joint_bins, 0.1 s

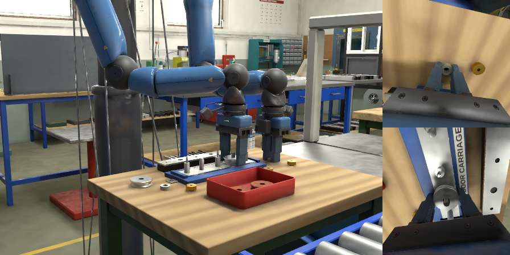R joints -41 14 81 0 -95 -49, 412 75 910, 0 0 -100, -100 0 0, 52. L joints 1 -2 98 0 -96 -91, 423 221 894, 0 0 -100, 100 0 0, 23. Torso joints 822. Base. Camera 1235 -698 1191, -78 60 -17, 61 80 0

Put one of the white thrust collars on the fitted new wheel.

128 128 127 128 128 128 175 128 128 128 128 128 128 31 128 128 128 128
